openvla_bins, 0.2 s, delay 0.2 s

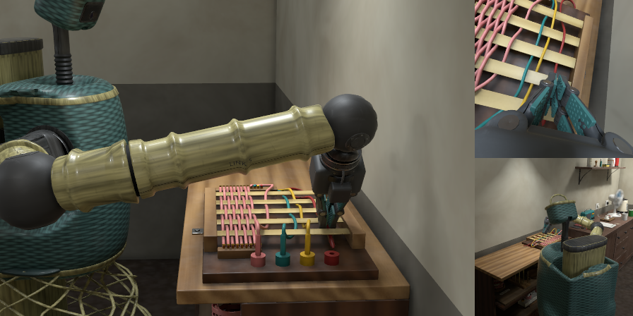R 160 98 1067, -3 66 75, 100 -2 5, 4. Base. Camera 432, 0 -97 -26

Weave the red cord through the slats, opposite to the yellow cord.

128 128 128 128 128 128 0 128 128 128
